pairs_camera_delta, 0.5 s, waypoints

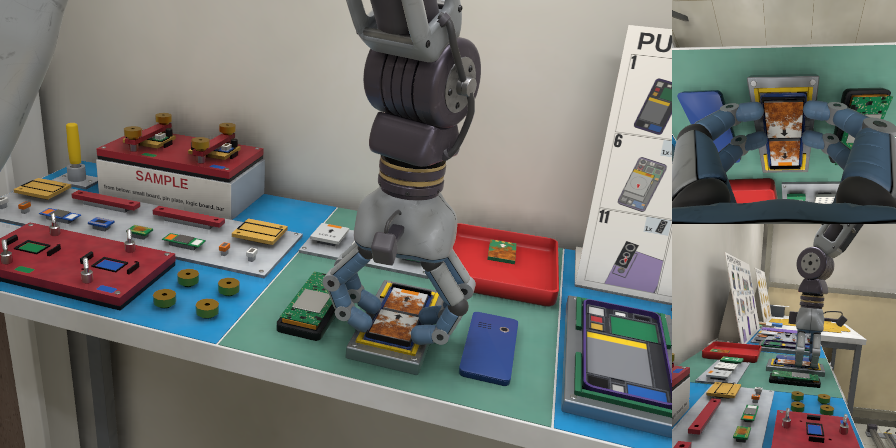R 59 103 695, -6 91 41, -95 -18 26, 39, tips 19 -27 130, 18 27 131, -18 28 131, -18 -27 131. Camera 391, 6 -91 -41

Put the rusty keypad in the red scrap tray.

position x=+0 y=+1 z=+1 rotation rx=-0.1 ry=+0.0 rz=-0.1 grip=-11 thumb thumb_x=+0 thumb_y=+6 thumb_z=+0 index index_x=+0 index_y=-5 index_z=+0 middle middle_x=+0 middle_y=-5 middle_z=+0 ring ring_x=+0 ring_y=+5 ring_z=+0
